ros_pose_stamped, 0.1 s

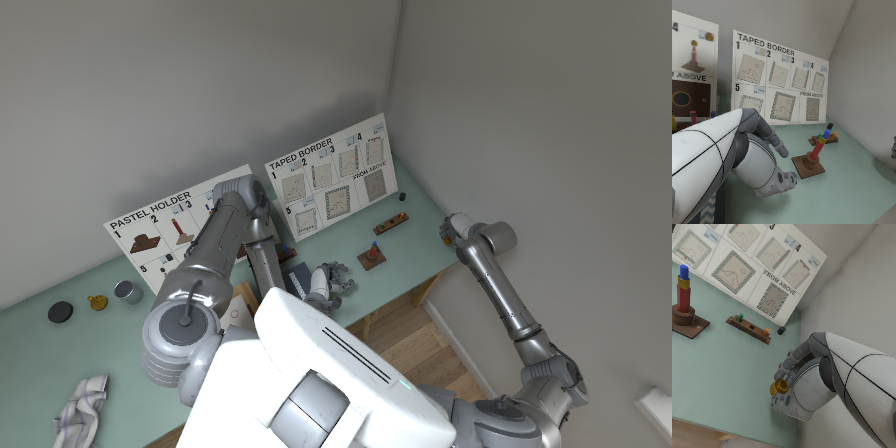R 639 -222 99, 1 0 -100, 81 59 1, 16, tips 16 33 134, 26 66 136, 6 65 135, -11 44 63. L 431 52 113, 49 -58 -64, -76 -64 0, 13, tips 15 -30 134, 17 -71 136, 7 -47 80, -11 -43 71. Base. Camera 57 -23 1139, 46 13 -88, 28 -96 0
right_pose: {position: {x: 0.6390, y: -0.2223, z: 0.0993}, orientation: {x: 0.456, y: 0.890, z: 0.003, w: 0.003}}
right_gripper: {position: 0.0161}
right_thumb: {thumb_x: 0.0157, thumb_y: 0.0329, thumb_z: 0.1338}
right_index: {index_x: 0.0260, index_y: 0.0658, index_z: 0.1357}
right_middle: {middle_x: 0.0063, middle_y: 0.0647, middle_z: 0.1351}
right_ring: {ring_x: -0.0107, ring_y: 0.0444, ring_z: 0.0631}
left_pose: {position: {x: 0.4311, y: 0.0521, z: 0.1128}, orientation: {x: 0.822, y: -0.383, z: 0.383, w: 0.177}}
left_gripper: {position: 0.0132}
left_thumb: {thumb_x: 0.0151, thumb_y: -0.0297, thumb_z: 0.1341}
left_index: {index_x: 0.0168, index_y: -0.0715, index_z: 0.1358}
left_middle: {middle_x: 0.0067, middle_y: -0.0467, middle_z: 0.0798}
left_ring: {ring_x: -0.0107, ring_y: -0.0432, ring_z: 0.0713}
base: {forward: 0.0000, left: 0.0000, turn_left: 0.000}

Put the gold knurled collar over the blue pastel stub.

right_pose: {position: {x: 0.6253, y: -0.1867, z: 0.1392}, orientation: {x: 0.404, y: 0.915, z: 0.000, w: -0.001}}
right_gripper: {position: 0.0014}
right_thumb: {thumb_x: 0.0176, thumb_y: 0.0526, thumb_z: 0.1279}
right_index: {index_x: 0.0240, index_y: 0.0538, index_z: 0.1318}
right_middle: {middle_x: 0.0058, middle_y: 0.0559, middle_z: 0.1310}
right_ring: {ring_x: -0.0106, ring_y: 0.0449, ring_z: 0.0610}
left_pose: {position: {x: 0.4310, y: 0.0523, z: 0.1128}, orientation: {x: 0.822, y: -0.383, z: 0.383, w: 0.177}}
left_gripper: {position: 0.0130}
left_thumb: {thumb_x: 0.0153, thumb_y: -0.0295, thumb_z: 0.1342}
left_index: {index_x: 0.0166, index_y: -0.0711, index_z: 0.1357}
left_middle: {middle_x: 0.0063, middle_y: -0.0462, middle_z: 0.0791}
left_ring: {ring_x: -0.0107, ring_y: -0.0432, ring_z: 0.0714}
base: {forward: -0.0002, left: 0.0001, turn_left: 0.000}
